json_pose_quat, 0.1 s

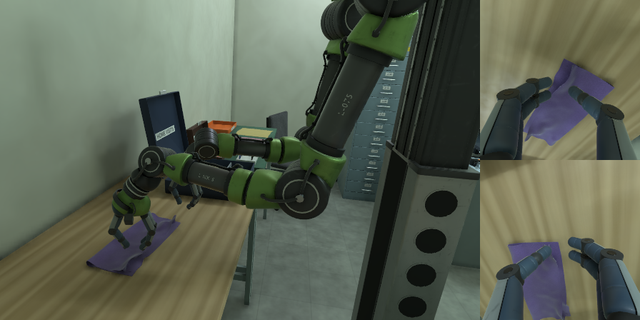R 542 -104 898, 5 -8 -100, -99 15 -6, 25, tips 0 -22 146, 12 21 146, -12 20 146. L 586 154 898, 2 -3 -100, 95 32 0, 25, tips 0 21 145, 12 -20 146, -12 -20 146. Base. Camera 219 775 1356, 15 -94 -31, -98 -17 5
{"right": {"position": [0.542, -0.104, 0.898], "rotation": [0.008, 0.651, -0.757, 0.047], "gripper": 0.025, "thumb": [0.000, -0.022, 0.146], "index": [0.012, 0.021, 0.146], "middle": [-0.012, 0.020, 0.146]}, "left": {"position": [0.586, 0.154, 0.898], "rotation": [0.017, 0.583, 0.812, -0.009], "gripper": 0.025, "thumb": [0.000, 0.021, 0.145], "index": [0.012, -0.020, 0.146], "middle": [-0.012, -0.020, 0.146]}, "base": [0.000, 0.000, 0.000]}

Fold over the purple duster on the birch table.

{"right": {"position": [0.537, -0.110, 0.907], "rotation": [0.012, 0.647, -0.760, 0.065], "thumb": [0.000, -0.021, 0.145], "index": [0.012, 0.020, 0.146]}, "left": {"position": [0.585, 0.150, 0.907], "rotation": [0.012, 0.559, 0.829, -0.007], "thumb": [0.000, 0.022, 0.145], "index": [0.012, -0.021, 0.147], "middle": [-0.012, -0.021, 0.147]}}
